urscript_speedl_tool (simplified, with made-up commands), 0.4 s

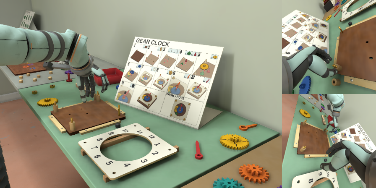R -177 310 803, 0 100 0, 16 0 99, 33, tips 13 16 105, 18 62 105, 3 61 105. L -193 396 1107, -4 100 -3, -97 -3 24, 30, tips 13 -17 104, 17 -60 105, 3 -60 105. Base. Camera 461, -1 36 93, 100 2 0

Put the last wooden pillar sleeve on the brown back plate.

right: speedl(in_tool([0.000, 0.000, 0.000, 0.00, 0.00, 0.00]), a=5)
right: rq_move(152)
right: set_thumb([0.000, 0.000, 0.000])
right: set_index([0.000, 0.000, 0.000])
right: set_middle([0.000, 0.000, 0.000])
left: speedl(in_tool([0.000, 0.000, -0.032, 0.00, 0.00, 0.00]), a=5)
left: rq_move(159)
left: set_thumb([0.000, 0.000, 0.000])
left: set_index([0.000, 0.000, 0.000])
left: set_middle([0.000, 0.000, 0.000])
set_base([0.000, 0.000, 0.000])
